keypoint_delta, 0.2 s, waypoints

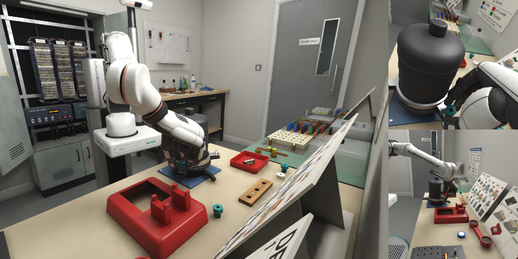R -39 272 563, -8 97 25, 95 0 32, 20, tips 21 46 177, 34 87 179, 9 87 179, -14 57 94, -30 56 84. Base. Camera 361, 0 29 96, 100 -1 0

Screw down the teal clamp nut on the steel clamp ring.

R489500500533500516503500492t501516495i498492497m499493496r500500496l501500497 B500500500
